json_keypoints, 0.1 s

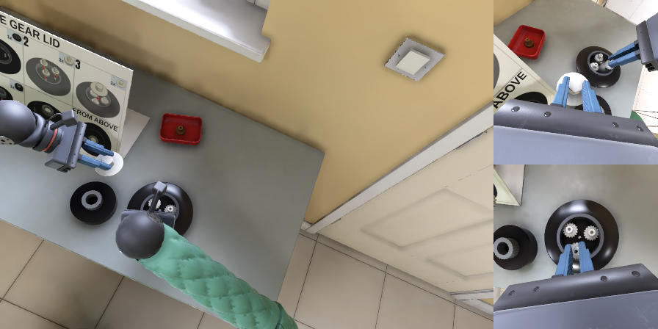R 614 79 67, 37 24 -90, 55 -83 0, 13. L 636 245 129, 42 -63 -66, -83 -56 0, 24. Camera 471 -118 905, 44 10 -89, 57 -80 18
{"right": {"points": [569.8, 49.8, 175.2, 604.5, 92.7, 67.4, 622.7, 65.4, 67.4]}, "left": {"points": [585.8, 320.3, 207.4, 617.6, 232.9, 128.6, 654.4, 257.4, 128.5]}}

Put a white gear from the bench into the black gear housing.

{"right": {"points": [569.9, 49.4, 172.7, 608.2, 86.9, 64.9, 619.3, 70.3, 64.9]}, "left": {"points": [585.9, 320.4, 207.4, 627.5, 239.5, 128.6, 644.5, 250.8, 128.6]}}
